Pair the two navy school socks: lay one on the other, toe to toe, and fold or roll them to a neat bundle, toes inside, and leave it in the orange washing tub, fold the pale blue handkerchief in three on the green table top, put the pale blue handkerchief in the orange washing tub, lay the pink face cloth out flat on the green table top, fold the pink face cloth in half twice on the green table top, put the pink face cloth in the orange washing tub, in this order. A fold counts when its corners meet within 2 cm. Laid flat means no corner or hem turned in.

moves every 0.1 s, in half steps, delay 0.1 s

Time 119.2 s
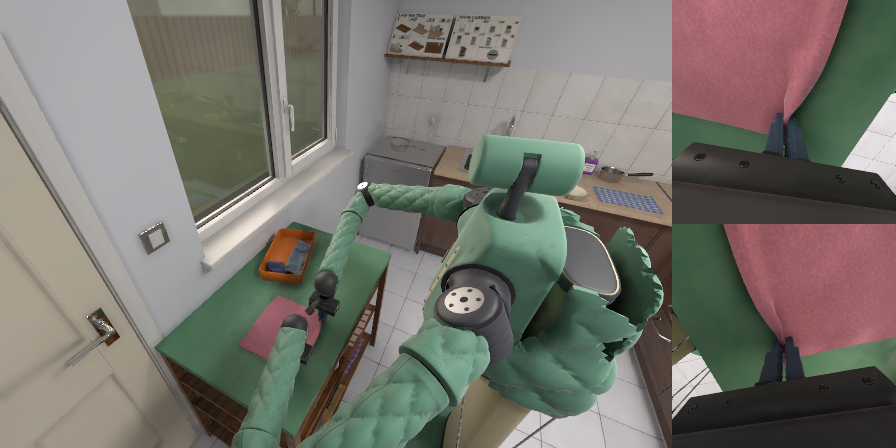C536 R497757435494600502410494543006e548674547 L474757389494600503590507457004e473667266

R495504506500500502497
hold
R498504504
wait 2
R489470509498500496505 L491468509496500496505
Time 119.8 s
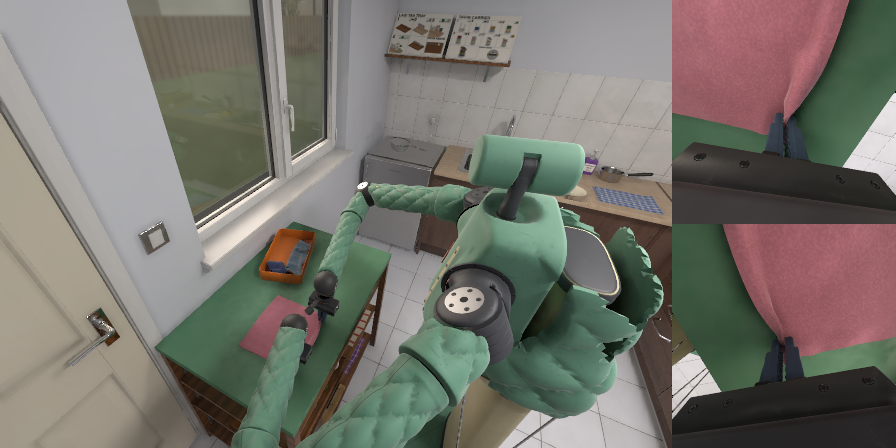C536 R497757436494600502410494543006e548674547 L473757389494600503590507457004e472667267

R477438514495500489500 L478434518495500489500
R457418524493500485505 L459416530493500485500
R443418530492500483500e485448507 L444416537491500485500e461468546
R426432539490498481500 L427430543490500483500
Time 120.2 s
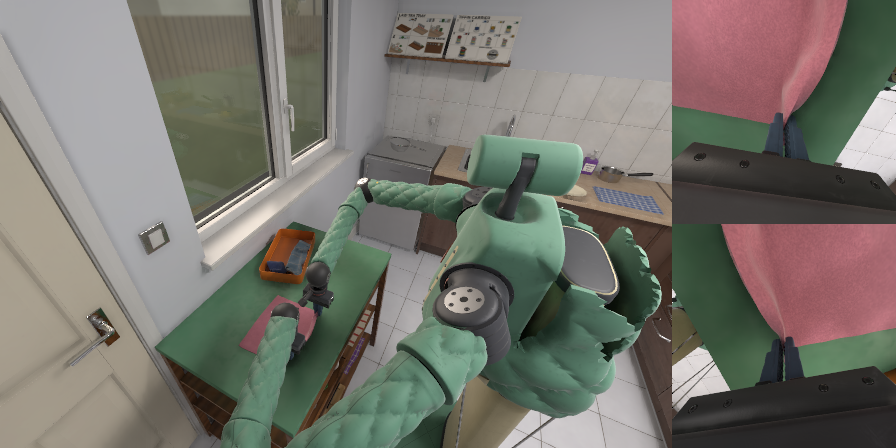C536 R491747439500600500410501544005e547668549 L468747393501600500590499457005e469664270

R413454546488498479500 L417454546488498479500
R411486547486500475500 L415488546486498475500
R415510544487500473500 L417510544485500472500
R430522537488500477500 L430522537486500477500
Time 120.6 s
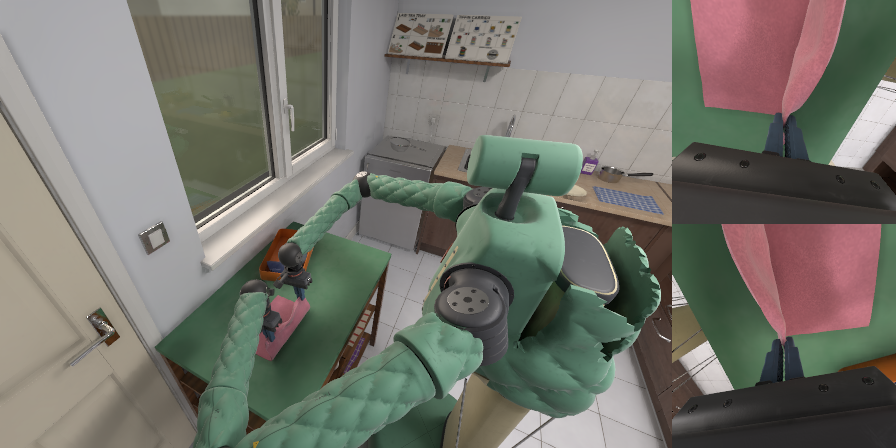C536 R476737446514599493411516542005e544662548 L453737401514599493590485458005e461661284

R445520531490500481500e471520465 L445518531490500481500e472514580
R470510517 L472510517495500489500
R493500505498500498500
hold
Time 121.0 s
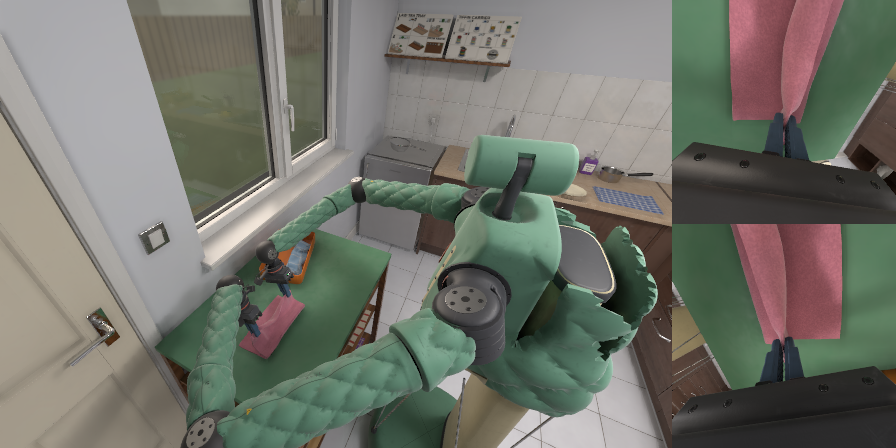C536 R460742454531594484415535540005e539665543 L438742408531594484585465460005e455663297

hold
hold
hold
R500500500 L500500502
